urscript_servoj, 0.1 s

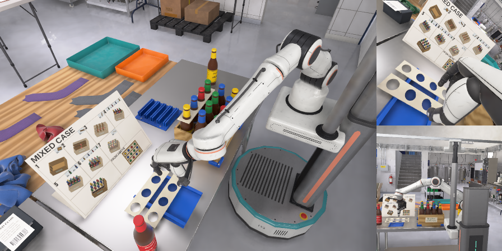R joints -71 49 67 -62 69 73, 422 661 112, 1 -1 -100, 100 -1 1, 43, tips 21 22 177, 21 111 178, 9 62 106, -15 57 94, -30 56 85. Torso joints 522. Base. Camera 137 1034 859, 34 -61 -71, -88 -48 0
servoj([-1.2339, 0.8503, 1.1679, -1.0792, 1.2109, 1.2742])
rq_move(175)
set_thumb([0.021, 0.022, 0.177])
set_index([0.021, 0.111, 0.178])
set_middle([0.009, 0.062, 0.106])
set_ring([-0.015, 0.057, 0.094])
set_little([-0.030, 0.056, 0.085])
set_torso([0.522])
set_base([0.000, 0.000, 0.0000])

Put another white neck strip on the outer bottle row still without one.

servoj([-1.2512, 0.9489, 1.0970, -1.1028, 1.1923, 1.3318])
set_middle([0.009, 0.062, 0.105])
set_base([0.000, 0.000, 0.0002])
